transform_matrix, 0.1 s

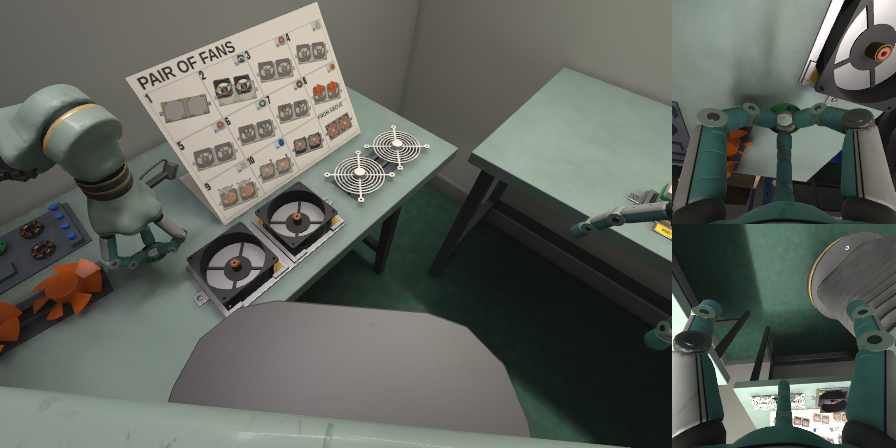R 297 -355 195, 0 0 -100, -24 97 0, 142, tips 0 -82 147, 71 41 147, -71 41 147. L 341 341 76, -10 5 -99, 12 -99 -6, 20, tips 0 19 132, 15 -8 132, -15 -8 132. Base. Camera 96 6 543, 57 5 -82, 8 -100 0
right matrix: -0.972 -0.236 0.002 0.297 -0.236 0.972 -0.001 -0.355 -0.002 -0.002 -1.000 0.195; gripper: 0.142; thumb: 0.000 -0.082 0.147; index: 0.071 0.041 0.147; middle: -0.071 0.041 0.147
left matrix: 0.988 0.117 -0.103 0.341 0.123 -0.991 0.048 0.341 -0.097 -0.060 -0.993 0.076; gripper: 0.020; thumb: 0.000 0.019 0.132; index: 0.015 -0.008 0.132; middle: -0.015 -0.008 0.132
base: 0.000 0.000 0.000

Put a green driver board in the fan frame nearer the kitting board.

left matrix: 0.986 0.107 -0.131 0.349 0.115 -0.992 0.056 0.269 -0.124 -0.070 -0.990 0.075; gripper: 0.005; thumb: 0.000 0.015 0.129; index: 0.010 -0.005 0.129; middle: -0.011 -0.005 0.129
